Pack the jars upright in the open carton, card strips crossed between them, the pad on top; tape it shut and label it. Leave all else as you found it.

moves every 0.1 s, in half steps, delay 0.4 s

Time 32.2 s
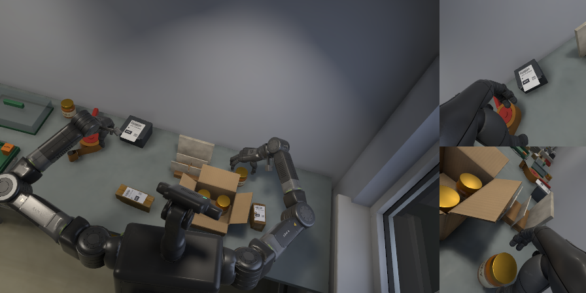C550 R579820480500600500403500523075t515502625i524591625m506592625r490540566l479539559e618780402 L433784478500600500483500402055t515488624i524418625m506418625r490459566l479461559e379760397

hold
Rt500503500i500495500m500495500
Rt500509500i500489500m500489500
Rt500510500i500488500m500488500
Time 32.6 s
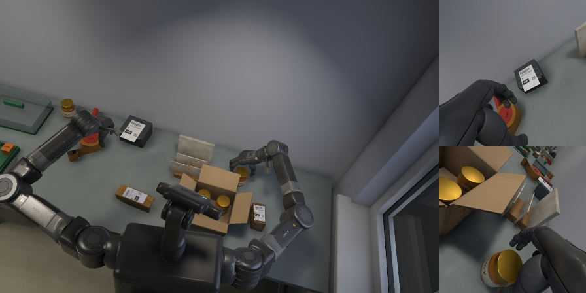C550 R579824480500600500403500523075t515502625i524591625m506592625r490540566l479539559e617782402 L433784477500600500483500402055t515488624i524418625m506418625r490459566l479461559e379760397

Rt500509500i500488500m500488500
Rt500509500i500488500m500488500
Rt500509500i500498500m500494500
Rt500504499i499498499m500498499
Rt501519497i499492498m500493497r500500498l500500498
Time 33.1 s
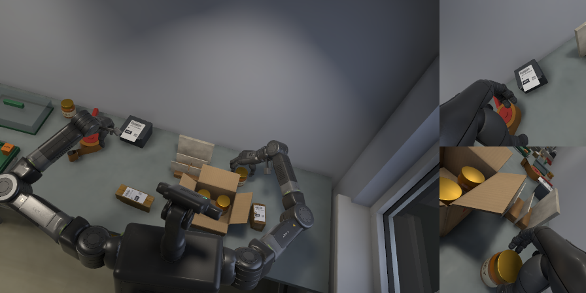C550 R579824480500600500403500523058t515509625i524582625m506583626r490540566l479539559e617782402 L433784477500600500483500402055t515488624i524418625m506418625r490459566l479461559e379760397

Rt502531493i498484497m500485495r500500497
Rt502534491i498482496m500483494l501500497
Rt502536490i498479496m500480494r500500497
Rr500500497l501501498
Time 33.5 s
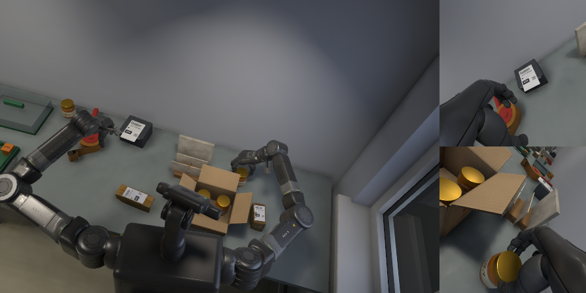C550 R578824480500600500403500523050t515512625i524577626m506577626r490540566l479539559e617782402 L433784477500600500483500402055t515488624i524418625m506418625r490459566l479461559e379760397

Rl501500498
Rr500500497l500500498
hold
R501494498t504537490m499481494r500501497l500500498 L499498498500498500500t500503500i500498500m500497500
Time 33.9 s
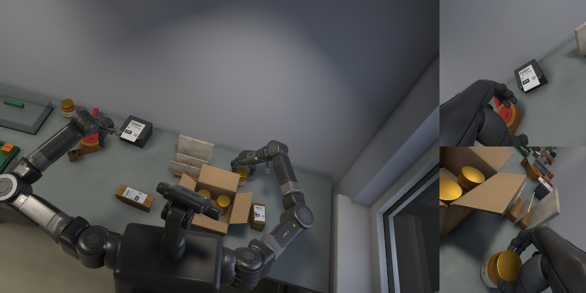C550 R579824480500600500403500523047t516514624i524577625m506577625r490540563l479539557e617782402 L433784477500600500483500402055t515488624i524418625m506418625r490459566l479461559e379760397

R499480498 L484498500500494500500t500508500i500493500m500492500
R499458498r500501498l500501498 L460498504500486500500i500493500m500493500
R501420498 L421500508500474500500
R501390498r499501499 L391502513500462500500
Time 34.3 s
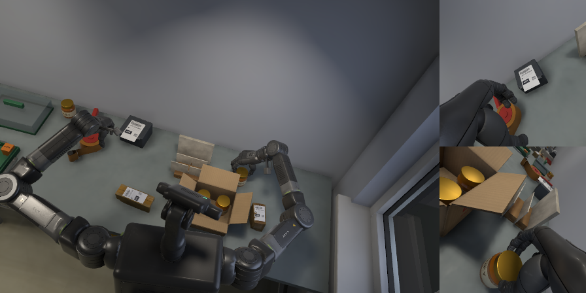C550 R579824480500600500403500524047t514514624i525575625m507576625r490540560l479540554e617782402 L433784478500600500483500402055t515488624i524418625m506418625r490459566l479461559e379760397

R499372498e500442516 L367502517500454500500
R499370498r499501499l500501499e495438519 L362500520500452500500
R499372496e494438517 L358500521502450501500
R497382487500502500500 L360502521502450501500
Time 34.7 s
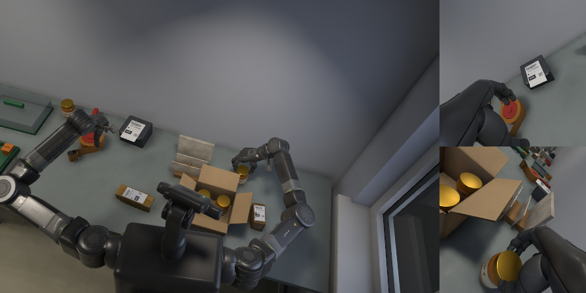C550 R579817480500600500403500523047t515514625i525575626m506576625r491541557l479540552e618780403 L426784479500600500492500400069t515495624i524411625m506411625r490459566l479461559e377760395

R487406462500508500500r500501499 L358502521501450502500e500494500
R478434432500514500500 L361500519499452502500e505492512
R469464399499520502500 L362498520499452502500e511494521
R463488381499526502500 L367500519502452501500e516500535
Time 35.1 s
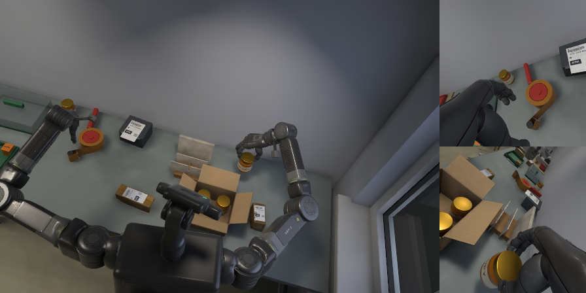C550 R578793480500600501403500523047t515514625i525575626m506576625r490542556l478541551e617768406 L399785483500600500524499403070t515496624i524411625m506411625r490459566l479461559e375760389

R461498380498526501500 L375500519501454502500e520494540
R466500394498524501500 L391500515501460502500
R475498423499516502500 L422498513501472502500
R484500450500510500500 L452498510501482502500
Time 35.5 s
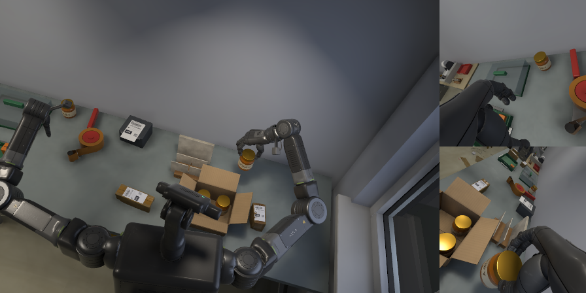C550 R574779468500600501405500532047t515514625i525575626m506576625r490542556l478542551e624764399 L370786487501600499555499416070t515496624i524411625m506411625r490459566l479461559e375759391

R493498478 L480498505
hold
R502496499499500502500 L502496499
hold
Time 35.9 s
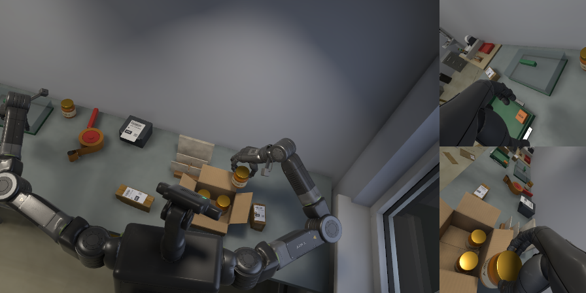C550 R567779447500600500411500546047t516514625i525575626m506576625r490543556l478542551e633765385 L348787490501600500576499435070t515496624i524411625m506411625r490459566l479461559e379758398

L502496499500500500500
hold
hold
B500503496
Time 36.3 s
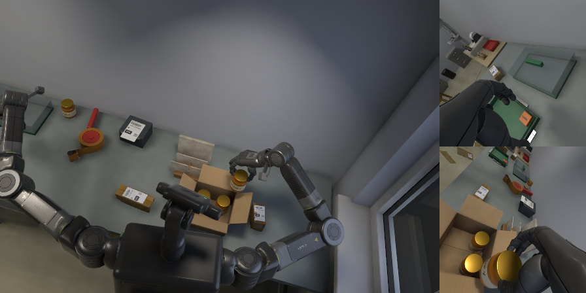C550 R566779445500600500412500548047t515514625i525575626m506576625r490543556l478542551e634765383 L345787491500600500578500437070t515496624i524411625m506411625r490459566l479461559e380758400

R501496496 L501496496 B499512486
B499525471
B499538455
R488492499 B500548443
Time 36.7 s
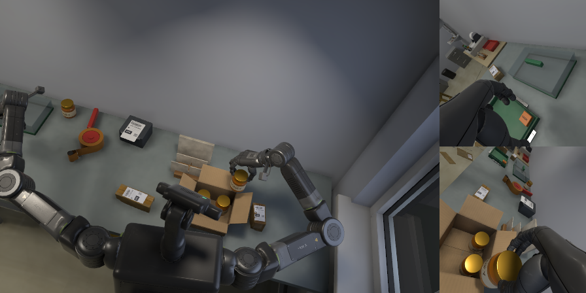C550 R566779445500600500412500548047t515514625i525575626m506576625r490543556l478542551e634765383 L345787491500600500578500437070t515496624i524411625m506411625r490459566l479461559e381758400

B500556434
B500559431
B500559430
B500555433
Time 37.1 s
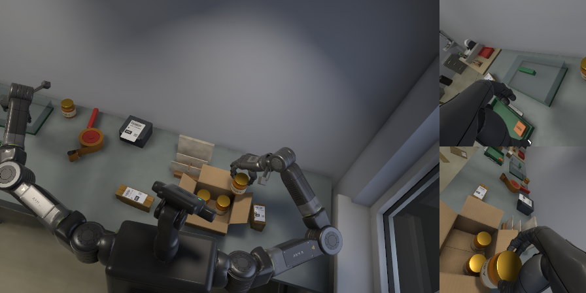C550 R566779440499600500416499554047t515514625i525575626m506576625r490543556l478542551e628765374 L349786502500600500573500432070t515496624i524411625m506411625r490459566l479461559e376758410

B500550440
B499540452
B499530465
B499516480
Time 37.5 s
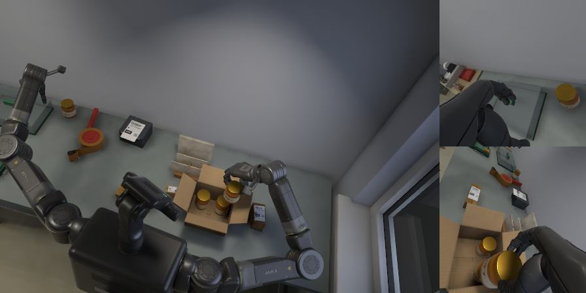C550 R559779430500600500428500569047t515514625i525575626m506576625r490543556l478542551e608765353 L358787533500600500558500419070t515496624i524411625m506411625r490459566l479461559e368758436

hold
hold
hold
hold
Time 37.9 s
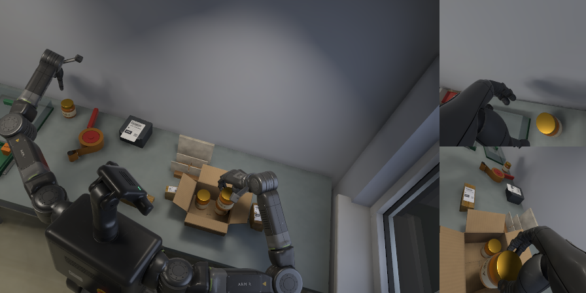C550 R553779423500600500439500579047t516514625i525575626m506576625r490543556l478542551e591765339 L370787555500600499546499411070t515496624i524411625m506411625r490459566l479461559e366757457

hold
hold
hold
hold
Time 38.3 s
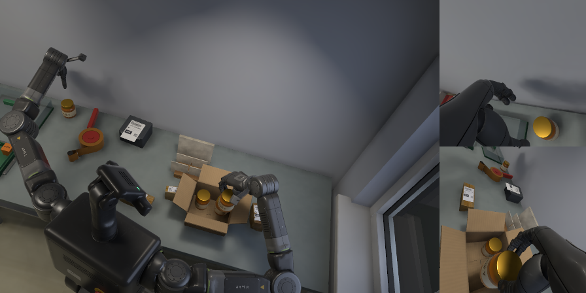C550 R554779421500600500440500580047t515514625i525575626m506576625r490543556l478542551e590765337 L372786555500600500545500410070t515496624i524411625m506411625r490459566l479461559e366757458

hold
R499516498 L501514498
R496536499 L498534499
R494560498 L498558501
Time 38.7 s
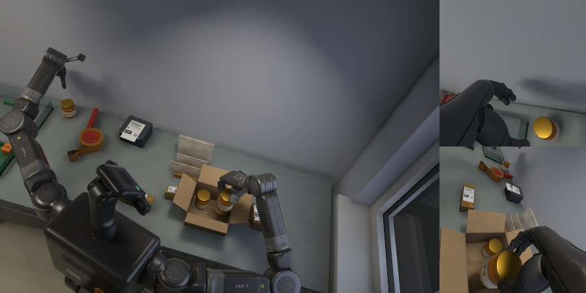C550 R553779422500600500440500580047t515514625i525575626m506576625r490543556l478542551e590765338 L371787556500600500545500411070t515496624i524411625m506411625r490459566l479461559e366758459

R496572499 L498570501
R499580498 L498580499
R499582496 L498580499
R499580496 L501578498
